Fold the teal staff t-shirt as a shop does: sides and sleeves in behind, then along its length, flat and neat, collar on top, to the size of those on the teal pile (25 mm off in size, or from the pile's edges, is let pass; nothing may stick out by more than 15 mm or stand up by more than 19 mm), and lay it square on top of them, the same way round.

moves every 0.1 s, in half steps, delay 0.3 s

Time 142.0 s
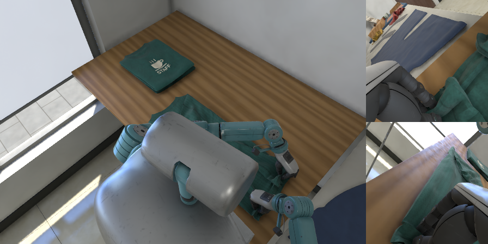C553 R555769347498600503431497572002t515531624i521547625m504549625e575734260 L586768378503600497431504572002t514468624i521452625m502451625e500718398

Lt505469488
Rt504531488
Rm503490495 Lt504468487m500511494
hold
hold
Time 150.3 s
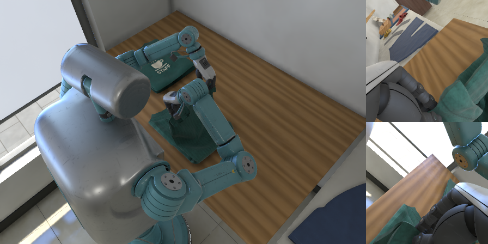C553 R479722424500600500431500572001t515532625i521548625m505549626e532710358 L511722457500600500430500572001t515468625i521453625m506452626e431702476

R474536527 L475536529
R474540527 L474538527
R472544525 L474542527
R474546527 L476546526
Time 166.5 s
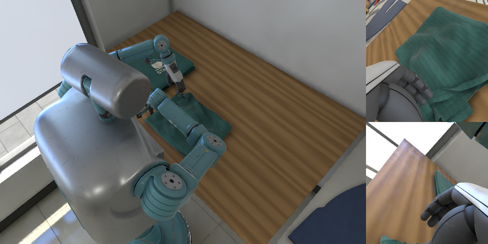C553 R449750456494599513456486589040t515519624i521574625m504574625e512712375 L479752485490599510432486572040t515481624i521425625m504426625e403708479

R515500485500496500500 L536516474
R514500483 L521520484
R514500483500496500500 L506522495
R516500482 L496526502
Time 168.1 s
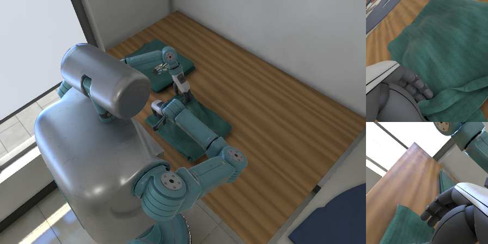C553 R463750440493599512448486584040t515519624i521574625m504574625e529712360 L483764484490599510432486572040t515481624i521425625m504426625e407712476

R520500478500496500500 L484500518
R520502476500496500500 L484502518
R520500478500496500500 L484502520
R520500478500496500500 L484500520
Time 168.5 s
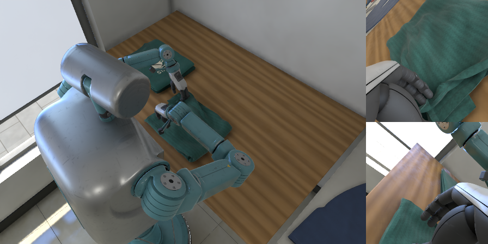C553 R467750435492599512445486582040t515519624i521574625m504574625e533711356 L479764488490599510432486572040t515481624i521425625m504426625e405711477

R518500480500496500500 L484500520
R518500480498496500500 L484500520
R518500480498496500500 L484498518
R516500480500496500500 L489484511
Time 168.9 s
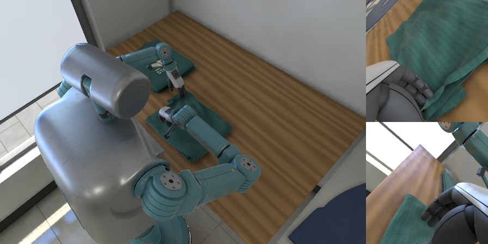C553 R471750431492599512443486581040t515519624i521574625m504574625e537710351 L476765492490599510432486572040t515481624i521425625m504426625e403710478

R516500482 L496468504
R516500482500498500500 L500456500
R515500485500496500500 L502456498
R515500487 L507464491
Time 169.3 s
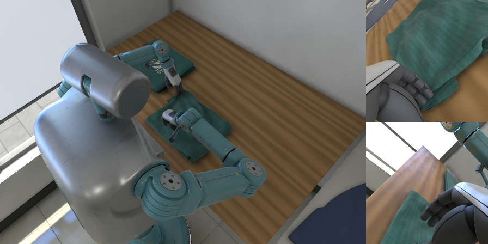C553 R475750426492599511441486579040t515519624i521574625m504574625e540708347 L474761495490599510432486572040t515481624i521425625m504426625e401709478

R513500487 L513472485e503488508
R513500487500498500500 L516476480
R511500487 L514476481
R511500489500498500500 L516476478
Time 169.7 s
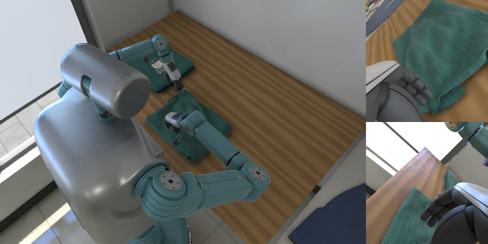C553 R478750424492599511440486578040t515519624i521574625m504574625e542707343 L475754493490599510432486572040t515481624i521425625m504426625e401706480

R509500489498498500500 L514478479
L509486487
hold
hold
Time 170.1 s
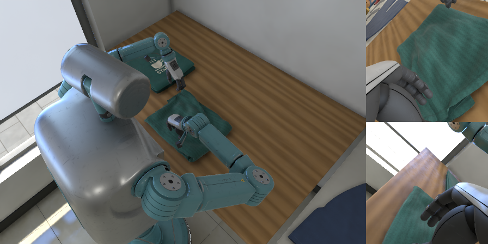C553 R480750421491599511438486578040t515519624i521574625m504574625e544706340 L478749489490599510432486572040t515481624i521425625m504426625e403705481

hold
R500504500 L518504480
R502508500500498500500 L536508460
R502508500 L547510449
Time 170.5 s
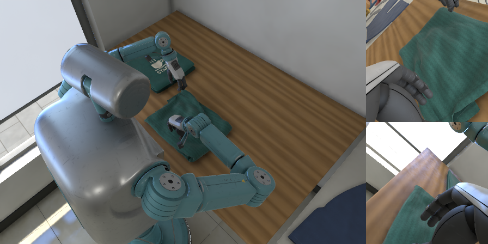C553 R480750420491599510438486577040t515519624i521574625m504574625e544706340 L479748488490599510432486572040t515481624i521425625m504426625e403705481

R502508502500498500500 L547510449
R502508502 L545510449
R502508500500498500500 L545510449
R502508500500498500500 L545510449
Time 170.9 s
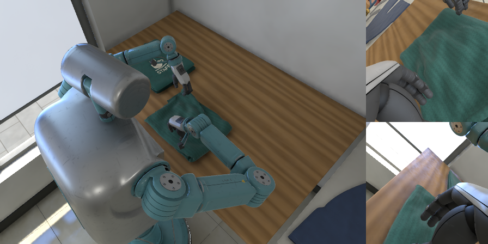C553 R481752421491599510437486576040t515519624i521574625m504574625e544707340 L488750478490599510432486572040t515481624i521425625m504426625e409708479

R502508500 L545510449
R500508502502498500500 L544510452
R502508502500496500500 L546508451
R502508500 L545508449
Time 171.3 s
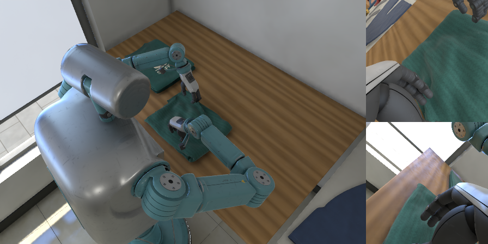C553 R481753421491599510436486576040t515519624i521574625m504574625e543707340 L496752469490599510432486572040t515481624i521425625m504426625e417711476

R502508500500498500500 L545510449
R500508500 L545510449
R502508502500498500500 L542512454
R502516500 L529516469
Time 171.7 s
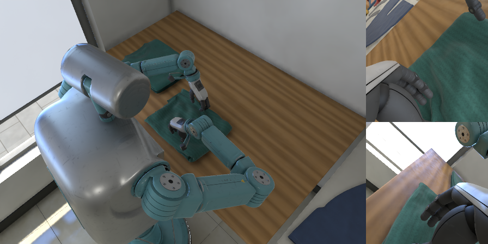C553 R481755421491599510435486574040t515519624i521574625m504574625e543707340 L507754457490599510432486572040t515481624i521425625m504426625e426713472

R502524500 L515524485
R502528498 L505528493
R502528498 L503528494
R502528498 L505528493
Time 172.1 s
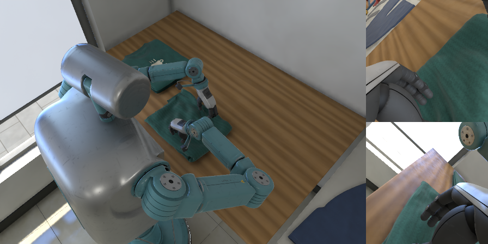C553 R482759421491599510434486574040t515519624i521574625m504574625e543708340 L512758451490599510432486572040t515481624i521425625m504426625e432715468

R502526498 L505528493
R505516493 L507518493
R509506489 L511506489
R511500487e509490487 L513500487
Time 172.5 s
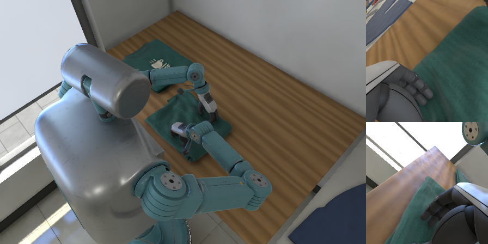C553 R482765420491599510434486574040t515519624i521574625m504574625e542711339 L513764450490599510432486572040t515481624i521425625m504426625e433717466

R511500489t500499500 L513498487
R513500489 L513498487
R513502487 L513500487
R513500487 L513500487
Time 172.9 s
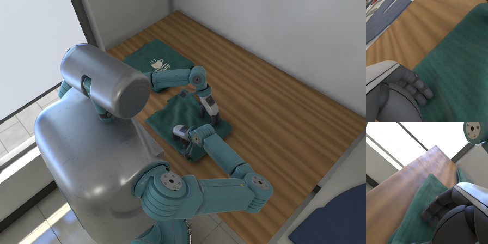C553 R484765418491599510434486574039t515520624i521574625m504574625e543710336 L516764447490599510432486572040t515481624i521425625m504426625e435717464

R511500487 L513500489
R511500489t500498500 L513500489
R511498489 L511498489
R507488493 L505486491
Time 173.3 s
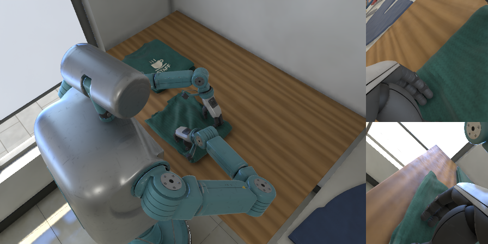C553 R487765416491599510434486574039t515520624i521574625m504574625e544709333 L518764445490599510432486572040t515481624i521425625m504426625e438717463

R502474498 L502474498
R498466502 L500466502
R500464502 L498464502
R500466500t500501500 L498466500
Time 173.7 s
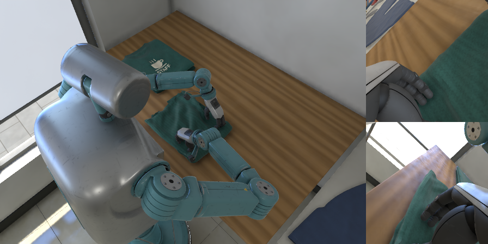C553 R488762414491599510434486574041t515519624i521574625m504574625e545707331 L520761444490599510432486572040t515481624i521425625m504426625e439716462

R498468500 L498468500
R498480500 L500480502
R500492502 L500492502
hold
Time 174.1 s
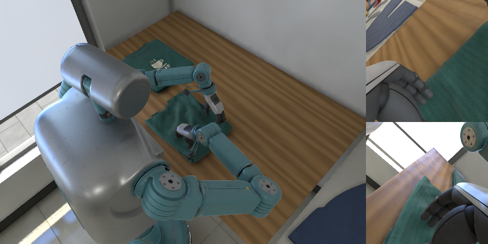C553 R488755414491599510434486574041t515519624i521574625m504574625e547704332 L519754444490599510432486572040t515481624i521425625m504426625e440714464

hold
hold
R500494500 L500494498
R500482500e491496493 L500482498e498484496
R500466500e483486488 L500464500e497466490
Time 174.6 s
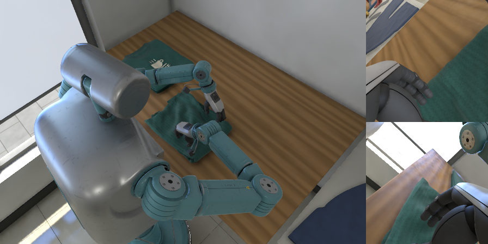C553 R488754414491599510434486574040t515519624i521574625m504574625e547704332 L519753444490599510432486572040t515481624i521425625m504426625e440713464

R498452498e479476488 L500450500502500498500e499454486
R498444498e481470490 L498444498e499454486
R500446500e483470492 L500448500500500500500e501454488
R500456500e485470491 L500456502e501456488
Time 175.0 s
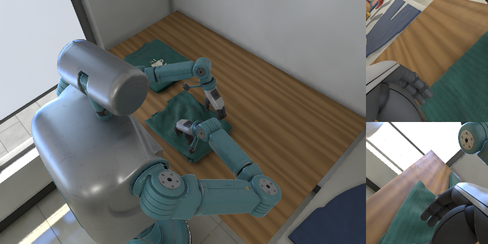C553 R488746414491599510434486574040t515519624i521574625m504574625e544701331 L519745444491599511431486571040t515481624i521425625m504426625e440707463

R500460500e483472492 L500460500e501458488
R500462502e481474492 L500464500e501458486
R500474500e479480492 L500476500e500464484
Re485496493 Le501482488
